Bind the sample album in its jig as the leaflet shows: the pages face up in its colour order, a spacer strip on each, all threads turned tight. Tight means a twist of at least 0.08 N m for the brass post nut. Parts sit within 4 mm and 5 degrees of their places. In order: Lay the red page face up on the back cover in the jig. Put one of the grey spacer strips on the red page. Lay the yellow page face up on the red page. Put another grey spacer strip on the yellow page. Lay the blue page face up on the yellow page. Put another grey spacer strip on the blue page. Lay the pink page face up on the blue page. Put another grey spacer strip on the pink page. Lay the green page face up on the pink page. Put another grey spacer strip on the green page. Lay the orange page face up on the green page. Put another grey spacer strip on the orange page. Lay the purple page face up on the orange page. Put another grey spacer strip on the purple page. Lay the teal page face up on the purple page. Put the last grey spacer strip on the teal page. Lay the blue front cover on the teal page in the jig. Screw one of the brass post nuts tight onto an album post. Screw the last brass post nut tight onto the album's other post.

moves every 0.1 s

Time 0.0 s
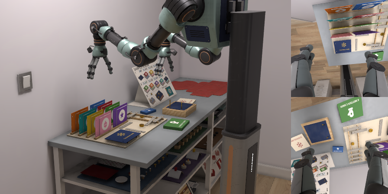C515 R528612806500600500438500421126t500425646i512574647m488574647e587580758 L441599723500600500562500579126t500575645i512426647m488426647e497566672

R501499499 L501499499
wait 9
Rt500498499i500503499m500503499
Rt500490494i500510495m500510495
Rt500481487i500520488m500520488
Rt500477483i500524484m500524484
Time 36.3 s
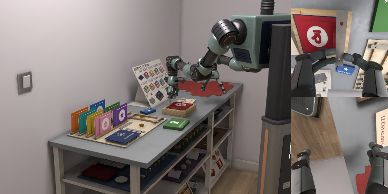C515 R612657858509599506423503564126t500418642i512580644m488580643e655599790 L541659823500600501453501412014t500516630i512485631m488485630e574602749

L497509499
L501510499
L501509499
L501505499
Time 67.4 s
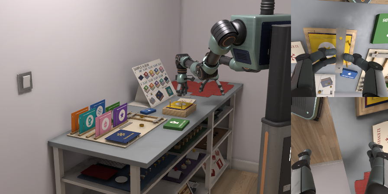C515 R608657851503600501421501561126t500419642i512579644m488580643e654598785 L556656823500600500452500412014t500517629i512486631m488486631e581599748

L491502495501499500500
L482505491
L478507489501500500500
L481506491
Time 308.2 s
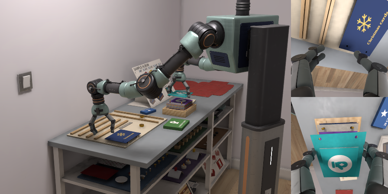C515 R552655832500600500411500546115t500432646i512563647m488564647e608594775 L444669704513599497597487481074t500546646i512455647m488455647e503600661

R498504490502502498500
R497505489502502497500
R498505491502502498500
R499507494
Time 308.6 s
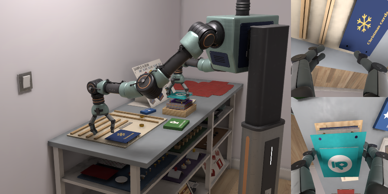C515 R550657828503600502413502549115t500432646i512563647m488564647e607594772 L444669704513599497597487481074t500546646i512455647m488455647e503600661

R502510497
R502510500
R502509500
R501505500
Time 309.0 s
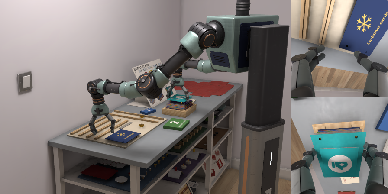C515 R550661827504600502413502549115t500432646i512563647m488564647e607594772 L444669704513599497597487481074t500546646i512455647m488455647e503600661

hold
hold
hold
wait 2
R503499500
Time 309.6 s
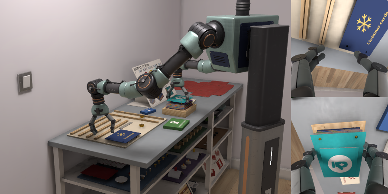C515 R550663827503600502413502549115t500432646i512563647m488564647e607594772 L444669704513599497597487481074t500546646i512455647m488455647e503600661

hold
hold
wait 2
R501503500500500499500
R501507500
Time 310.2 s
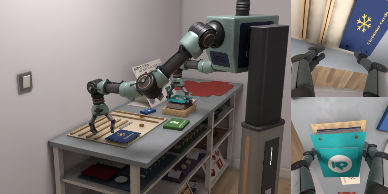C515 R550663828504600502413502549115t500432646i512563647m488564647e607594773 L444669704513599497597487481074t500546646i512455647m488455647e503600661

R502506500
hold
hold
R502500499t500509502i500492501m500492502
Rt500503501i500497501m500497501
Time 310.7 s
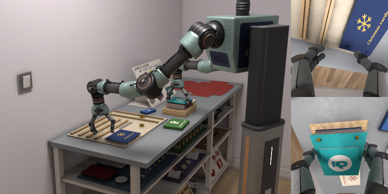C515 R550665828504600502413503549115t500432645i512563647m488564647e606593773 L444669704513599497597487481074t500546646i512455647m488455647e503600661

Rt500499500i500501500m500501500
R503497500t500498500i500502500m500502500
R506488502t500497500i500503500m500503500
R509478505t500496500i500504500m500504500
R513477507t500490498i500512498m500511498
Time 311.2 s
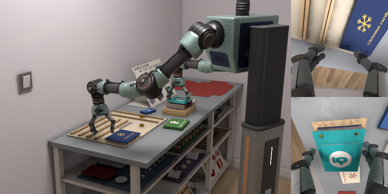C515 R552661829504600502413503549123t500428645i512568646m488568647e607595773 L444669704513599497597487481074t500546646i512455647m488455647e503600662

R515482507t500491497i500513497m500512497
R511490505i500509497
Rm500504498
hold
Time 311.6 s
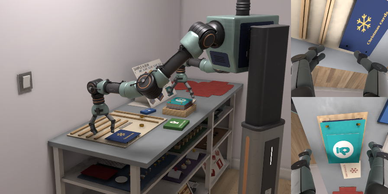C515 R556656831504600502413503549126t500419643i512579643m488580644e609596773 L444669704513599497597487481074t500546646i512455647m488455647e503600661

hold
hold
hold
B499499496
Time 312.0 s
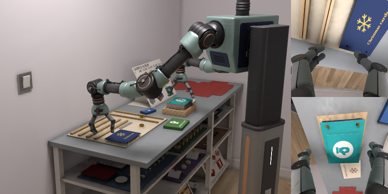C515 R556656831505600502413503549126t500419642i512580643m488580643e609596773 L444669704513599497597487481074t500546646i512455647m488455647e503600661

B497497483
B495494464
B493490448
R504499501 B491488437
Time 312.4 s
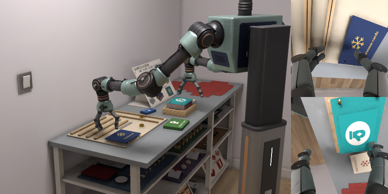C515 R575656837505600502419503558126t500419642i512580643m488580643e620596773 L451670723513599496595487470074t500546646i512455647m488455647e504600672

B490488434
B490489437
B492490448
B494493464
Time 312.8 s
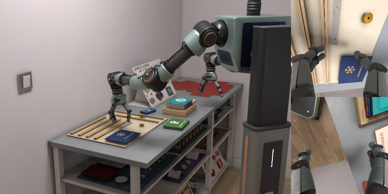C515 R608656842505600501430503571126t500419642i512580643m488580643e641596771 L466669750511599494588487455074t500546646i512455647m488455647e509600692

B497497483
hold
hold
hold
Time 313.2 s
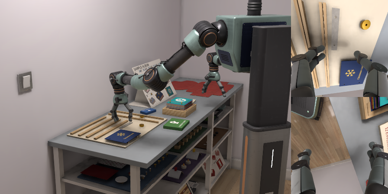C515 R610656842505600501431503572126t500419642i512580643m488580643e645596770 L467670752512599494587487453074t500546646i512455647m488455647e511600695

hold
hold
hold
hold
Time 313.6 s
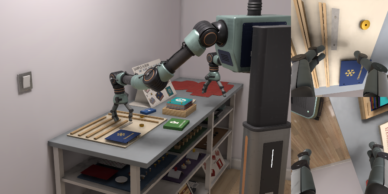C515 R610656842505600501431503572126t500419642i512580643m488580643e645596770 L467669752511599494587487453074t500546646i512455647m488455647e510600695

hold
hold
hold
hold
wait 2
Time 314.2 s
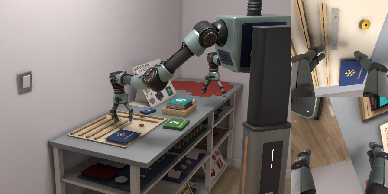C515 R610656842505600501431503572126t500419642i512580643m488580643e645596770 L467669752511599494587487453074t500546646i512455647m488455647e510600695

hold
L504503489500501500500
L507507478
L508511470500502500500
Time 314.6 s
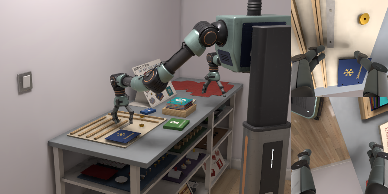C515 R610656842505600501431503572126t500419642i512580643m488580643e645596770 L468672747511599493587487452074t500546646i512455647m488455647e510601690

L508512470501502500500
L507514479
L504513490500501500500
L502509498
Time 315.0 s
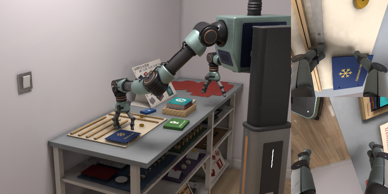C515 R610656841505600501431503572126t500419642i512580643m488580643e645596770 L470678739511599494586487450074t500546646i512455647m488455647e511601681

hold
hold
hold
L504499504i500499500
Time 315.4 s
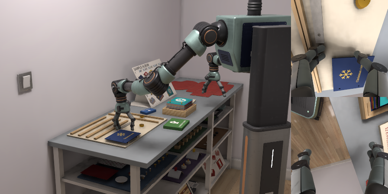C515 R610656842505600501431503572126t500419642i512580643m488580643e645596770 L470678740511599494586487450074t500546646i512456647m488455647e511602682

L508498510
L512498517
L514499522
L515499523
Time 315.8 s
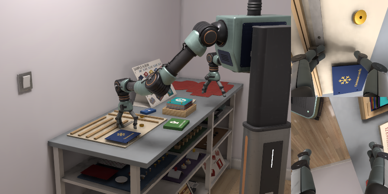C515 R610656842505600501431503572126t500419642i512580643m488580643e645596770 L474678746511599494586487450074t500546646i512455647m488455647e513604686

L514498521
L511499517
L507499510
L504498503
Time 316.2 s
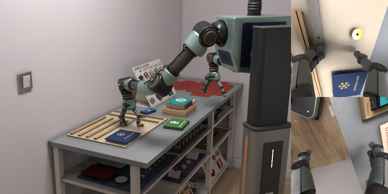C515 R610656842505600501431503572126t500419642i512580643m488580643e645596770 L478678753511599493586487451074t500546646i512455647m488455647e516606693

L501497498
L499494495
L498492494
L499494495
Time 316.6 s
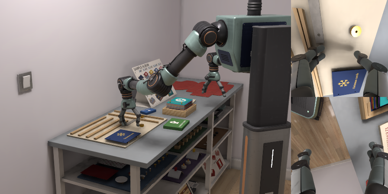C515 R610656842505600501431503572126t500419642i512580643m488580643e644596770 L477676752511599493586487450074t500546646i512455647m488455647e515606691

hold
hold
hold
L502491508501500501500t500494494i500508490m500508490
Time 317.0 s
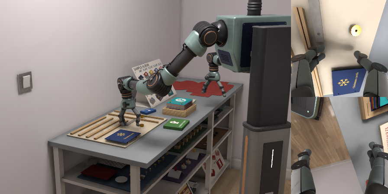C515 R610656842505600501431503572126t500419642i512580643m488580643e645596770 L477676752511599493586487450073t500546645i512455646m488455646e515605690

L503485519501500503500t500489489i500512486m500512486
L506488535502500504500t500488485i500512486m500512486
L509497548503500505500t500490489i500511492m500510492
L509501553503500506500t500494494i500510497m500510497
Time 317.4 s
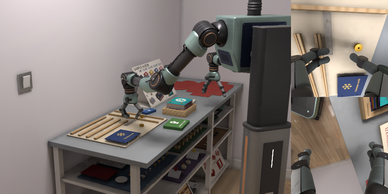C515 R610656842505600501431503572126t500419642i512580643m488580643e645596770 L479673768506600497586494450043t500531630i512471631m488471631e519606701

L509502551503500506500i500510499m500510499
L507501539503500505500t500497500i500505500m500505500
L506500527502500504500t500495501i500505500m500505500
L503498513t500492500m500504500
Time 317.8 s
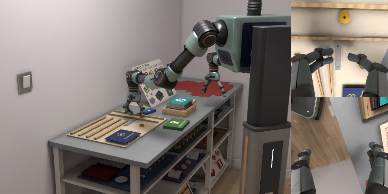C515 R610656842505600501431503572126t500419642i512580643m488580643e644596770 L482674783500600500587500450030t500526630i512479631m488479631e524604716

L502498504t500495500i500503500
Lt500496500
Lt500499500
Lt500499499i500502499m500502499
Lt500498500i500500499m500499500
Lt500498500i500499500m500499500
Li500499500m500499500
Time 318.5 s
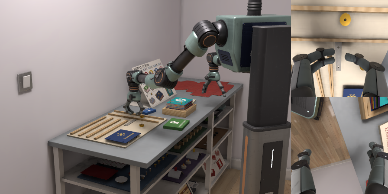C515 R610656842505600501431503572126t500419642i512580643m488580643e644596770 L482674784499600500587500450021t500520630i512481630m488481630e525604717

hold
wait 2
L499506499500498500500
L498514499500497500500
L498517499501497500500
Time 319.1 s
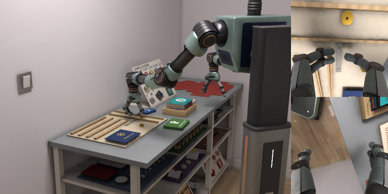C515 R610656842505600501431503572126t500419642i512580643m488580643e644596770 L481677784500600500588500452021t500520630i512481630m488481630e525603718

L499516499501498500500
L500514499
L501510500
L501505499
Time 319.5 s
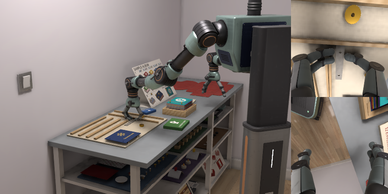C515 R610656842505600501431503572126t500419642i512580643m488580643e644596770 L480683784500600500589500454021t500520630i512481630m488481630e525602721

hold
hold
Lt500496500i500504500m500504500
Lt500495500m500505500
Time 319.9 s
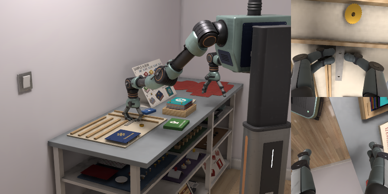C515 R610656842505600501431503572126t500419642i512580643m488580643e644596770 L480684784500600500589500454018t500518629i512483630m488483630e525601721

Li500504500
Lt500497500i500505500m500505500
Lt500500499i500501500m500501499
Lt500498498i500501499m500502499
hold
L502499499t500496498i500502499m500503499
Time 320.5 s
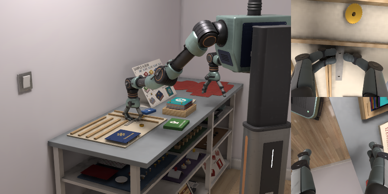C515 R610656842505600501431503572126t500419642i512580643m488580643e644596770 L480684784500600500589500454014t500517629i512485630m488485630e525601721

hold
hold
L501493499i500503499
L501486499
L502475500500500500500
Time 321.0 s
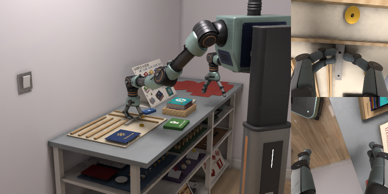C515 R610656842505600501431503572126t500419642i512580643m488580643e644596770 L480681784500600500589500454014t500516629i512485630m488485631e525602720

L505470501500502500500
L515472507500508500500
L526482512500515500500
L532488516500518500500
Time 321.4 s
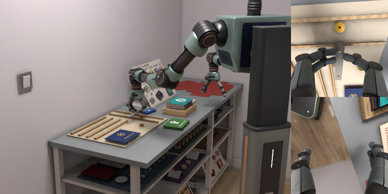C515 R610656842505600501431503572126t500419642i512580643m488580643e644596770 L485672787500600501583501444014t500516629i512485630m488485631e527605718

L534491517499519500500
L533491517499519500500
L534491517500520500500
L533491516500520500500
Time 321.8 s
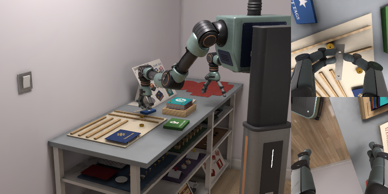C515 R610656842505600501431503572126t500419642i512580643m488580643e644596770 L499668794500600500565500424014t500517629i512485630m488485631e534607722

L534492516500520499500
L533491516500519499500
L532491516500519500500
L533491517500519500500
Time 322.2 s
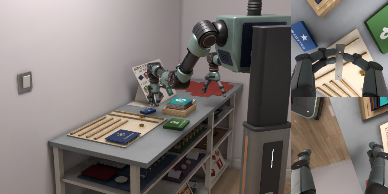C515 R610656842505600501431503572126t500419642i512580643m488580643e644596770 L514665802500600500537500407014t500517629i512485630m488485631e542608727

L533492517500519500500
L532492516500519500500
L533492516500520500500
L532491516500519500500
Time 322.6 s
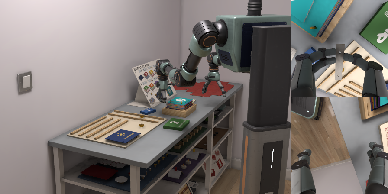C515 R610656842505600501431503572126t500419642i512580643m488580643e644596770 L526662808501600500513500401014t500517629i512485630m488485631e551606732

L533492516500519500500
L533492516500519500500
L533491516501519500500
L532491515501519500500
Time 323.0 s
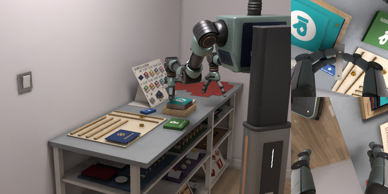C515 R610656842505600501431503572126t500419642i512580643m488580643e644596770 L541659816500600500483500402014t500517629i512485630m488485631e559604738

L533491516500520500500
L532492516500519500500
L529493515500517500500
L522494510500513500500
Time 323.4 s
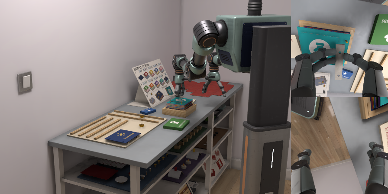C515 R610656842505600501431503572126t500419642i512580643m488580643e644596770 L552657822500600499460500408014t500517629i512485630m488485631e566599743

L516494507501509500500
L508497502501505500500
hold
L500499499500500500500
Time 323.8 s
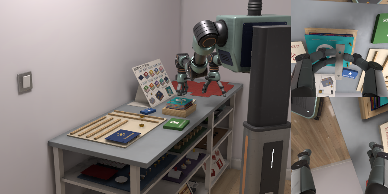C515 R610656842505600501431503572126t500419642i512580643m488580643e644596770 L556656824500600500452500412014t500517629i512485630m488485631e568597745

hold
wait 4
L500499498
hold
L500499498
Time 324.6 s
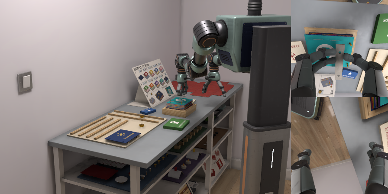C515 R610656842505600501431503572126t500419642i512580643m488580643e644596770 L556656824500600500452500412014t500517629i512485630m488485631e568597745

hold
hold
L498503490
L496506481501500501500
L496508477501500502500
